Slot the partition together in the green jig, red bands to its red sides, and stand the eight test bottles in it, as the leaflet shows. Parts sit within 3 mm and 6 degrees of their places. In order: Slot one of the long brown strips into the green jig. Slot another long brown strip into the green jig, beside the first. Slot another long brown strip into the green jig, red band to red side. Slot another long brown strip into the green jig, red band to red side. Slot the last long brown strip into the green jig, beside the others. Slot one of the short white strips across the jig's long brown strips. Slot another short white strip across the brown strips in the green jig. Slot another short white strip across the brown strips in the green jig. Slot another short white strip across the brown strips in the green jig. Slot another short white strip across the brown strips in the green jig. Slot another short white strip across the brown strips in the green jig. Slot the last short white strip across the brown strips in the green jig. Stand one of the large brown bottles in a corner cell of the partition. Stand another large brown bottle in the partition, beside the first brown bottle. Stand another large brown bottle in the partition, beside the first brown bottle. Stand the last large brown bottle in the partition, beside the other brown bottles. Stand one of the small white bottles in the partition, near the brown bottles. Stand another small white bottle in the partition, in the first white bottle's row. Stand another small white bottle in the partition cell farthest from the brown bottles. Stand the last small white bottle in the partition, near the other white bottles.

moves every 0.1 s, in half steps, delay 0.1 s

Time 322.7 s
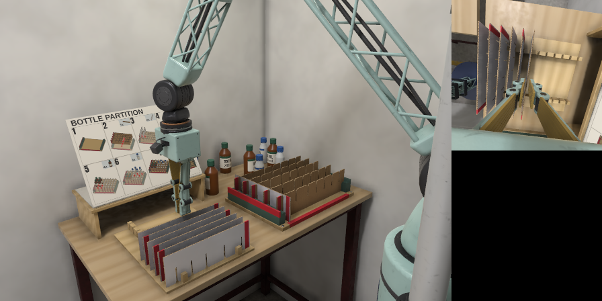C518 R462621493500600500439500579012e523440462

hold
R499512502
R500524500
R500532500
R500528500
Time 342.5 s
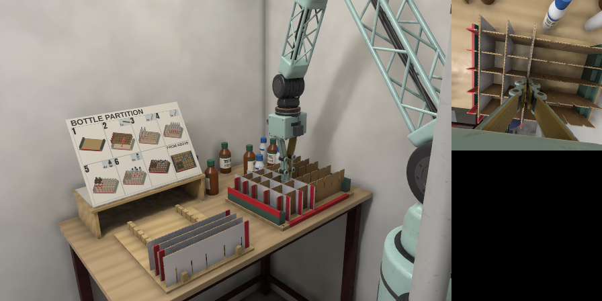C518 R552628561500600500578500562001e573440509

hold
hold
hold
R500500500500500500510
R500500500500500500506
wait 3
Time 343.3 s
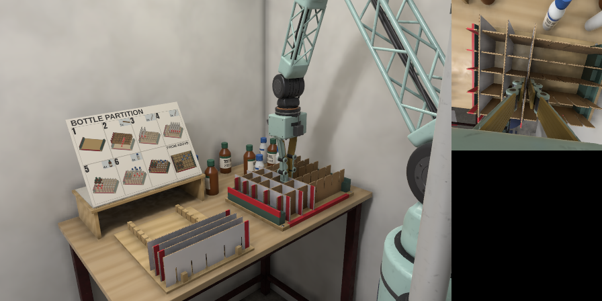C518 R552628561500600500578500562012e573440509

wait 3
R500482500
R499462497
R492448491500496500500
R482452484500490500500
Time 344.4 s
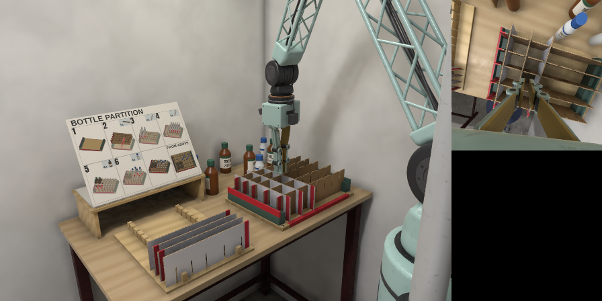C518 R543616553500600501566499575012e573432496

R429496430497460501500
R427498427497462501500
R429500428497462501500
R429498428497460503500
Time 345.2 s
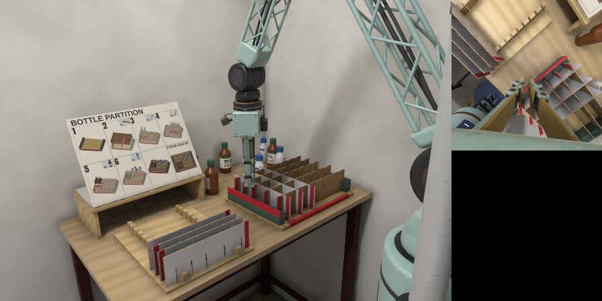C518 R513614523501600502514498599012e555429478

R429498430495462503500
R429498428497462503500
R431498428497460503500
R429500430497460503500
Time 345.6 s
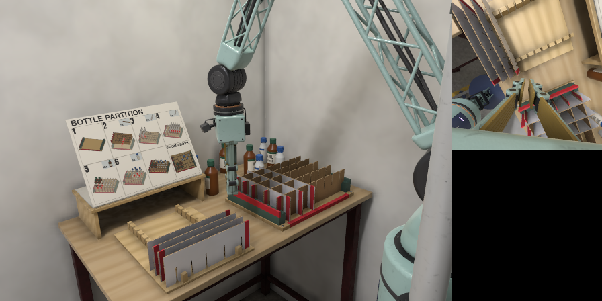C518 R498614508501600502486499599012e547429469

R429500430496460501500
R429500428496462501500
R429502430497462503500
R432508431497462503500
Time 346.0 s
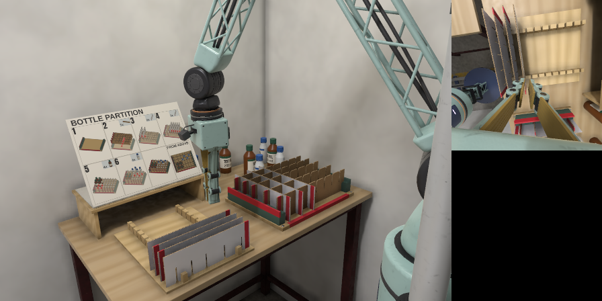C518 R483614494502600501459499591012e539430461

R440518440497466503500
R452528454497474503500
R475534475495486503500
R491532491
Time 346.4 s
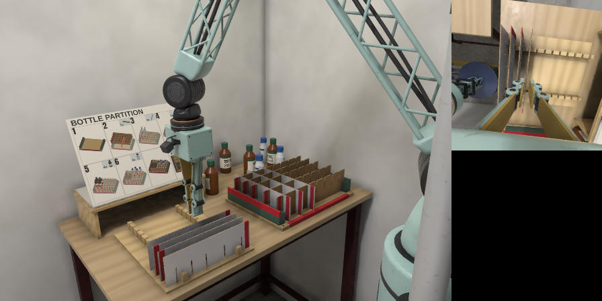C518 R472618482502600502440500580012e530433454

R498522499
R500508500499500504500
hold
hold
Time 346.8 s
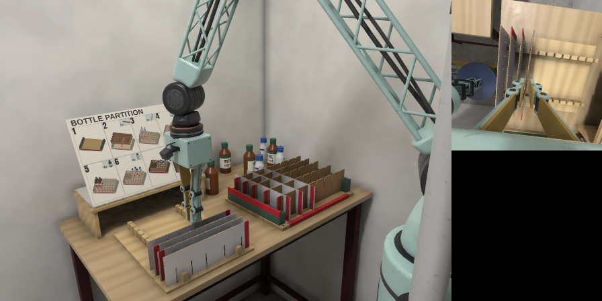C518 R471621482500600500439500579012e526436456

R500502500
hold
R500502500
R500512500
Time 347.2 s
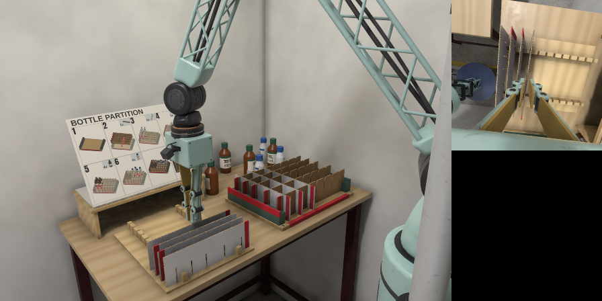C518 R471621482500600500439500579012e527436456

R500522500
R500528500
R500526500
R500524500
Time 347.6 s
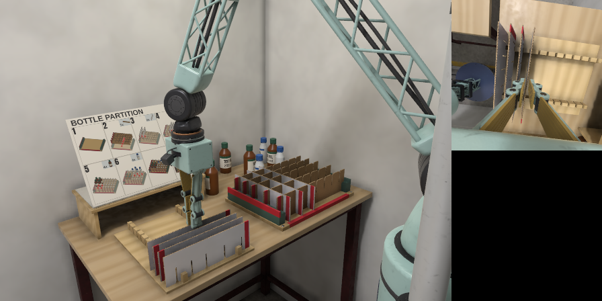C518 R471626482500600500439500579012e524438457

R500520500
R500512500
hold
hold
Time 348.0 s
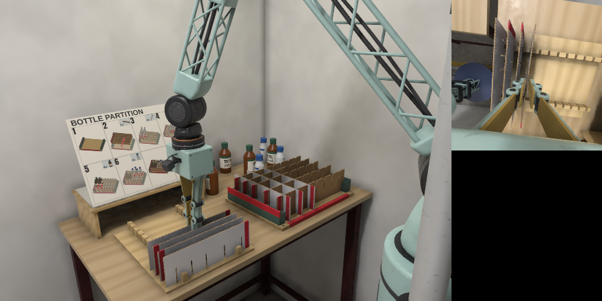C518 R471630482500600500439500579012e521440458

R500498500500500500488
hold
hold
hold
hold
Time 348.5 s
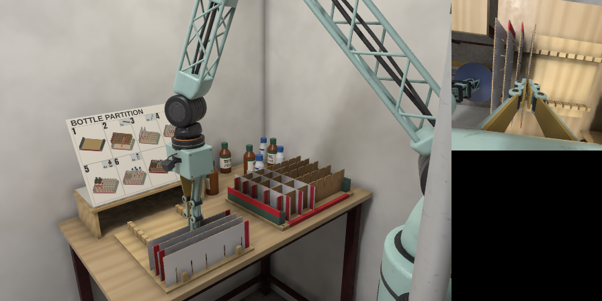C518 R471629482500600500439500579002e521440458

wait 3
R500488500
R500476500
R500468500
R500466500
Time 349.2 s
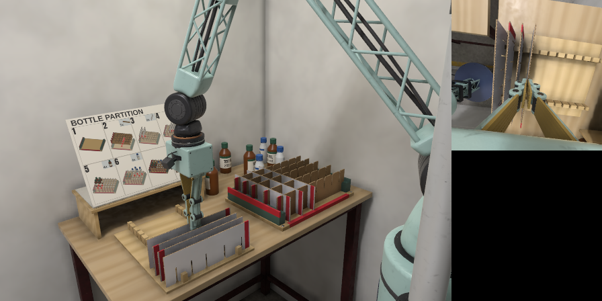C518 R471627482500600500439500579001e523439458

R500456500
R500442500
R500428500
R503422503
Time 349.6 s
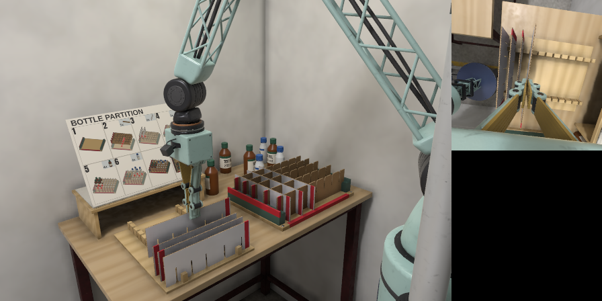C518 R471617482499600500439499579001e529433454

R513430511499506497500
R523448525499512497500
R544464546499522497500
R563476563500532500500
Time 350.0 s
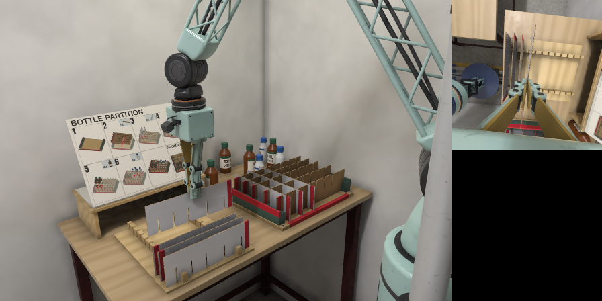C518 R474603484500600500442500582001e540426451

R575484573500538500500
R578488577501538498500
R578490577501538496500
R578492575504538495500
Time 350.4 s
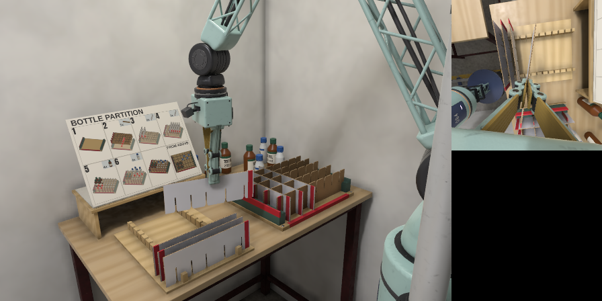C518 R488599498498600498465501594001e551423457

R576492576504538495500
R576492576504538495500
R578492577504538495500
R578492575503538497500
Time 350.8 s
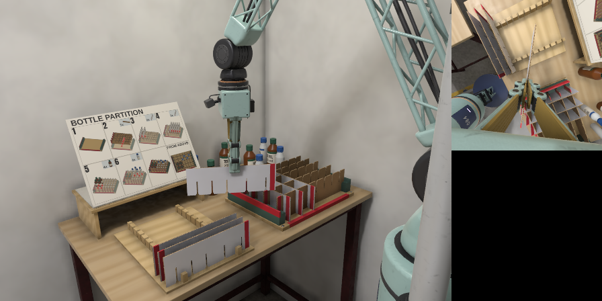C518 R504597514498600499492501600001e561421464

R576492576503538497500
R578492577504538495500
R576492576502538494500
R576492576504538495500
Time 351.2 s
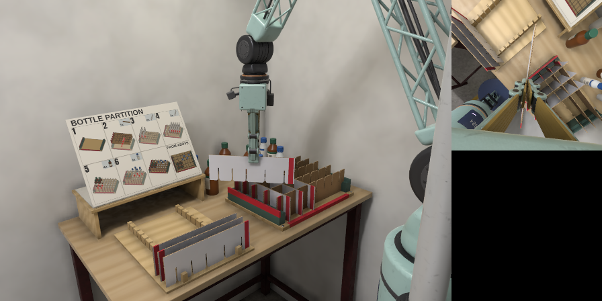C518 R521595530498600499520502598001e569421470

R576492576504538495500
R578492577504540495500
R577492578503540497500
R576492576503538497500
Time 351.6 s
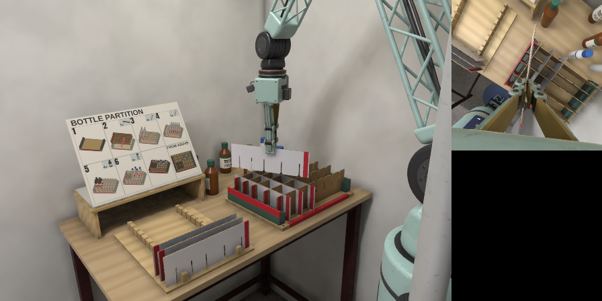C518 R537593545499600499546502589001e577422477

R576494576503538497500
R574498575502536494500
R568510569502534494500
R555520556503528497500
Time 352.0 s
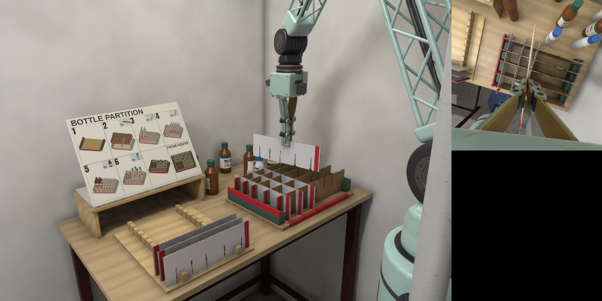C518 R553592561498600499569502572001e585423485

R533536534503516497500
R513548513503506497500
R499548502
R498538499
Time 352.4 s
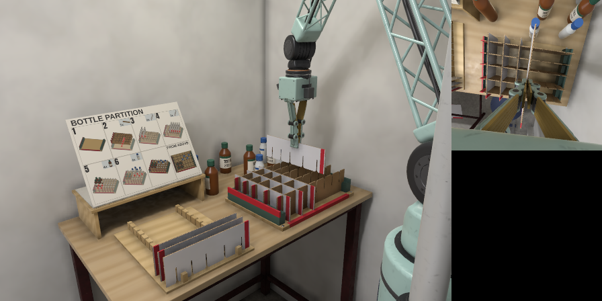C518 R561598569499600498578502562001e587428494

R500522500
hold
hold
hold
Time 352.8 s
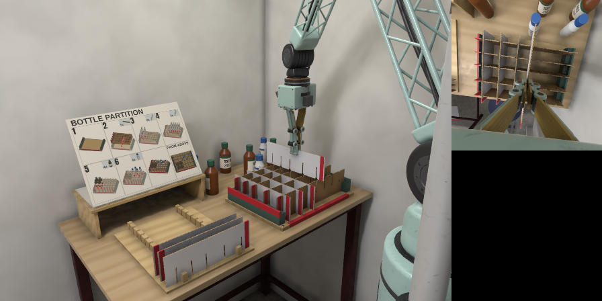C518 R561604569500600500578500562001e585429496

hold
R498508499
R498516499
R500522500
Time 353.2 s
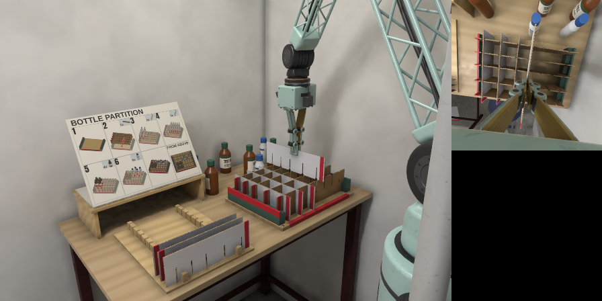C518 R560604569500600500578500562001e585430497

R500524500
R500530500
R500536500
R499544502
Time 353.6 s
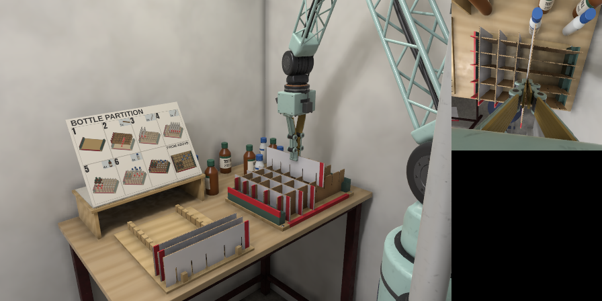C518 R560610569500600499578500562001e584432500

R500552500
R500554500
R500552500
R500542500
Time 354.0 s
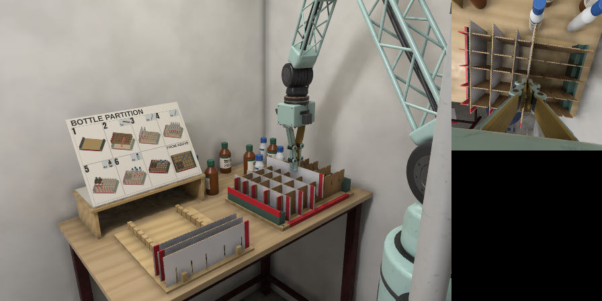C518 R560621569500600499578500562001e581437507

R500534500
R500520500
R500512500
R500506500
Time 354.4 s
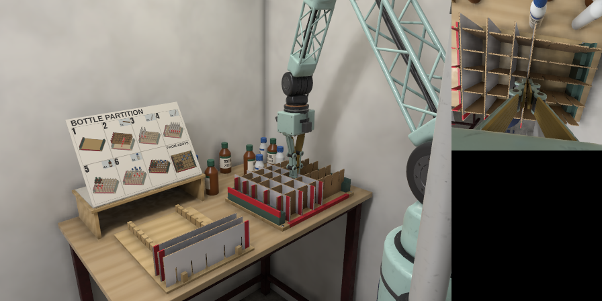C518 R560628569500600499578500562001e580441512

hold
hold
R500502500500500500510
R500502500500500500506
hold
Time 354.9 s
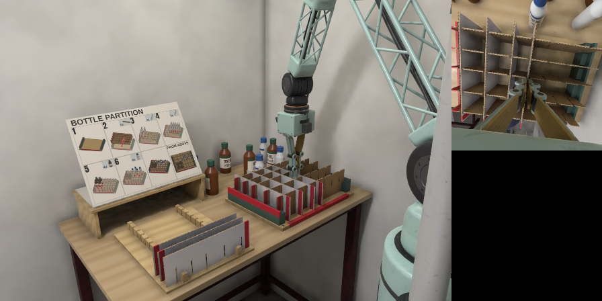C518 R560628569500600500578500562002e580441513

hold
hold
hold
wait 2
R500478500
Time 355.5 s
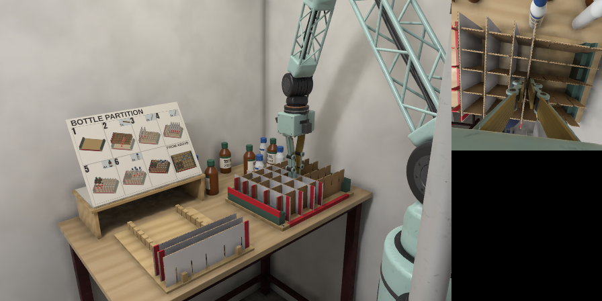C518 R560628569500600500578500562012e580442513

R499458497
R493446489500504500500
R482452479500510500500
R460464457500522500500
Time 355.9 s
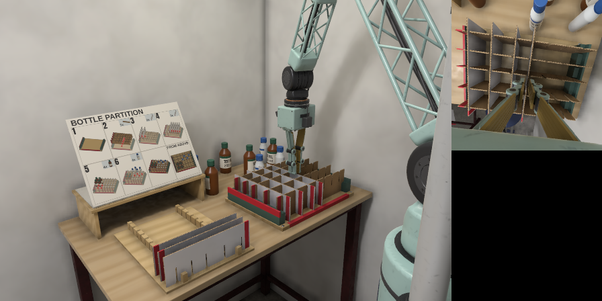C518 R560621568500600500579500562012e581437507

R439476435500532500500
R425490420498536499500
R423494415498538499500
R424498413497540501500
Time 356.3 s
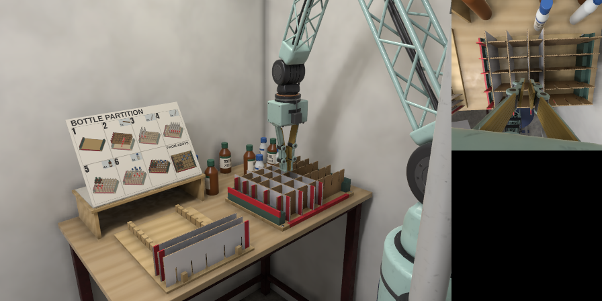C518 R549615556500600501590499544012e575432497

R422498413497540501500
R423498415497540503500
R423498415497540503500
R423498415497538503500
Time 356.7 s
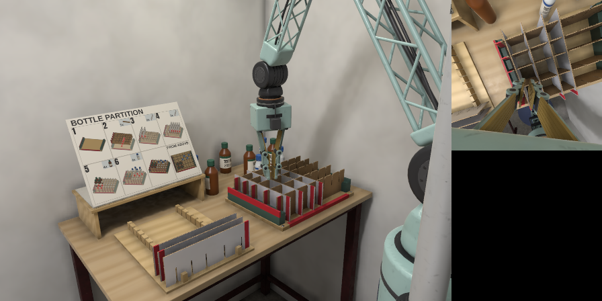C518 R532615538501600502599498516012e565429486

R421498415497538503500
R423500415495540503500
R424498413494540504500
R421500415496540505500
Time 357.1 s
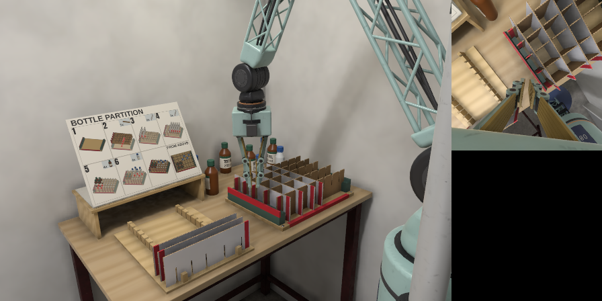C518 R516614521502600502599498487012e555428476

R422498413497540503500
R421498415495540503500
R421498415494540504500
R423500415496538505500
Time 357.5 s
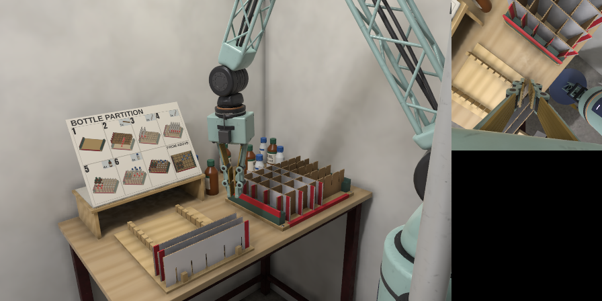C518 R500614503502600502591499459012e546428465

R424500413497538503500
R421502415497540503500
R422506417496538505500
R436518428494532504500
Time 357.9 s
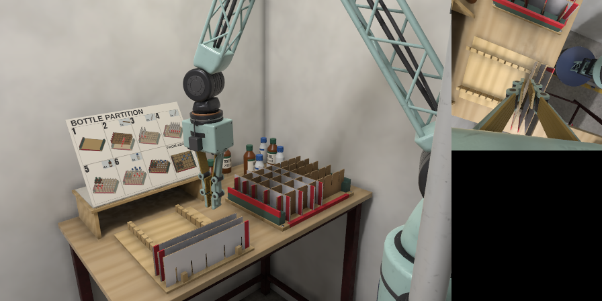C518 R483614485502600502575500434012e537429454

R451528446495526503500
R470534471
R487534487497504503500
R500522500
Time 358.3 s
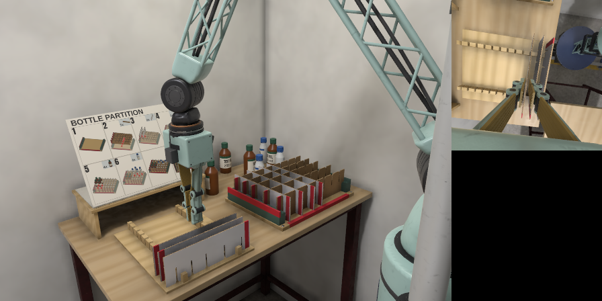C518 R472618473502600501562500421012e528433449

R502510501
R502500501
hold
hold
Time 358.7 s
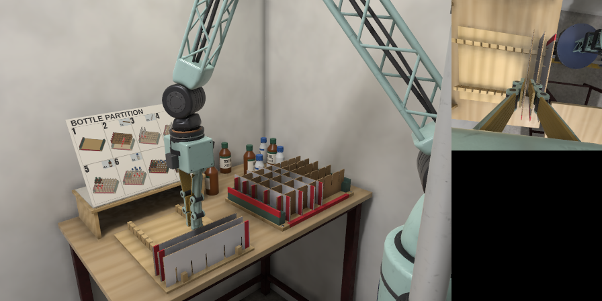C518 R473621473501600500562500421012e526434451

hold
R500512500
R500524500
R500530500
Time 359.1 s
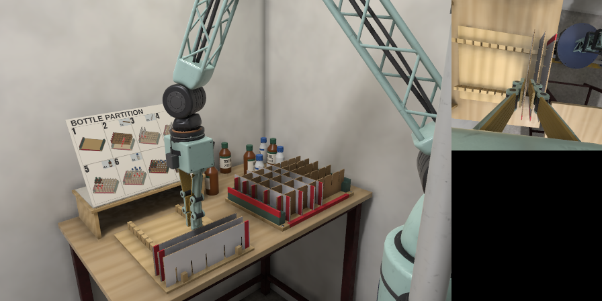C518 R473622473500600500562500421012e526435451

R500528500
R500524500
R498520499
R500510500
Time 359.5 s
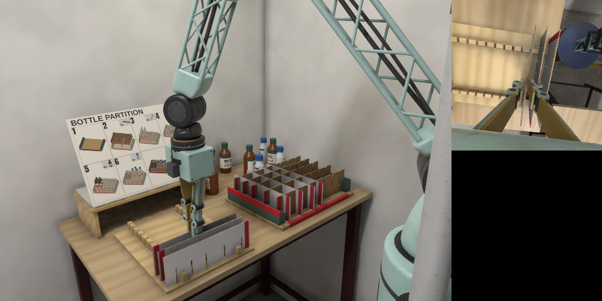C518 R472628473501600500562500421012e521438453

hold
hold
R500500500499500502488
hold
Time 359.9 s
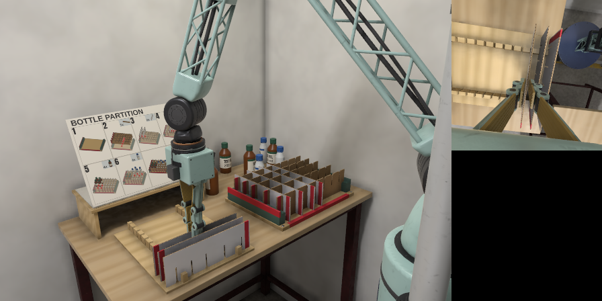C518 R472629473500600500562500421012e521439453

hold
hold
hold
hold
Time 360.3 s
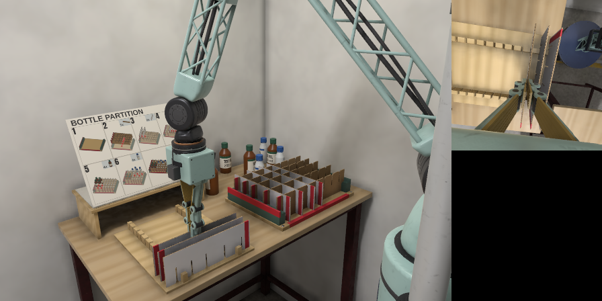C518 R472629473500600500562500421002e521439453

R500488500
R500476500
R500466500
R500466500
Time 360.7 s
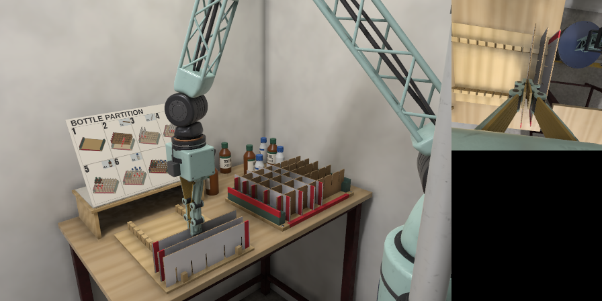C518 R472626473499600500562500421001e523437453

R500456500
R500442500
R500426500
R501420503
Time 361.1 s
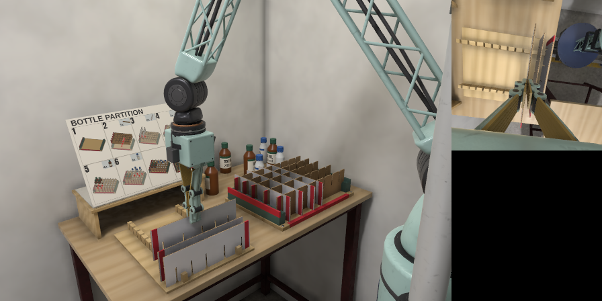C518 R473615473499600500562501421001e530432450

R511432512499496497500
R523448525499490497500
R543466548499480497500
R564476568501470498500
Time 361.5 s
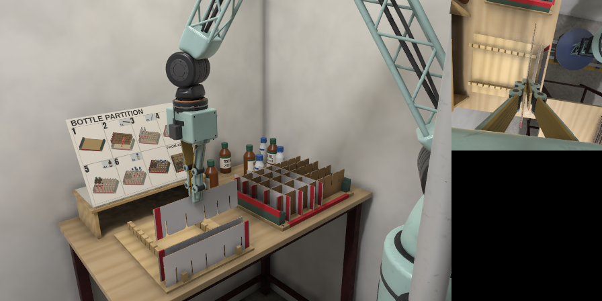C518 R476602477499600500566500425001e541425447

R575486580501466498500
R578488583501466498500
R578492583503466497500
R578492583503464497500
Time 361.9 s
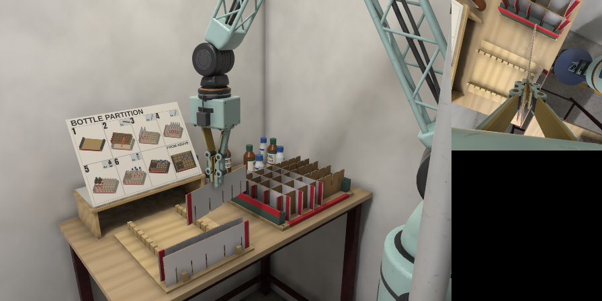C518 R491599493498600498582500443001e552422453

R578492581504464495500
R578494581504464495500
R576494582506464496500
R578494583505464497500
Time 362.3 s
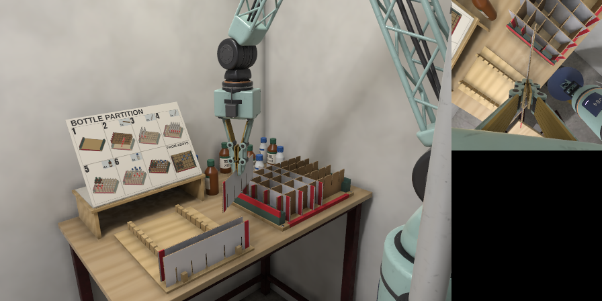C518 R507597510498600498594501467001e561420461

R578492581503466497500
R578494581504466495500
R578494583504464495500
R578494583504464495500
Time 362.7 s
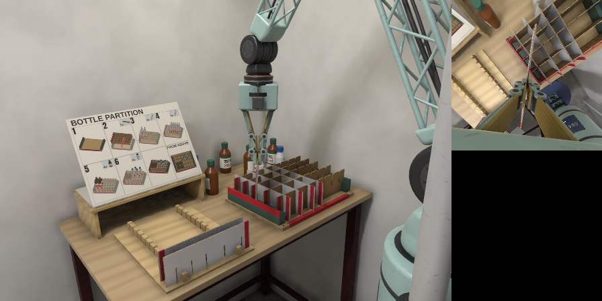C518 R523595527498600498600502492001e570420468

R577492585504464495500
R578494583504464495500
R578494583504464495500
R578494583503466497500
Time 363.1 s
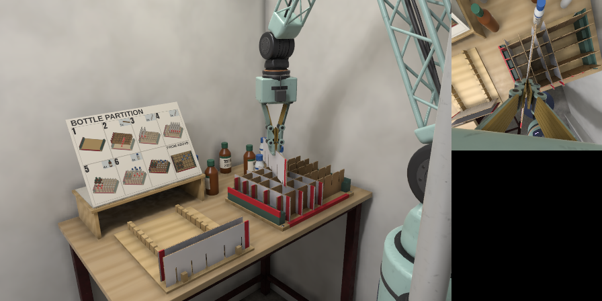C518 R540594544499600498598502519001e578421476

R578492583505466497500
R578494583505464497500
R578496583503464497500
R576500582504466495500
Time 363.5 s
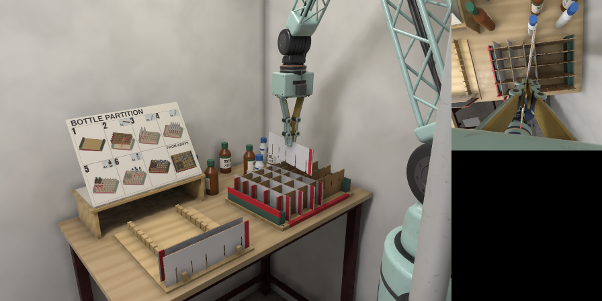C518 R556592561498600498590502544001e585423484

R566508573504470495500
R554520558503474497500
R532538536503484497500
R514550515
